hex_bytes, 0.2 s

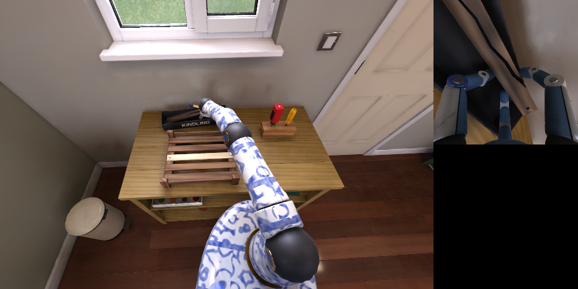R -59 751 788, -3 76 65, 69 -46 57, 47, tips 0 -30 146, 31 18 146, -26 12 145. Base. Camera 809, 0 82 58, 100 0 0

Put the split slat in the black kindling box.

83D8386FC82A83183BA428007EA80080E80B803800800800800800800
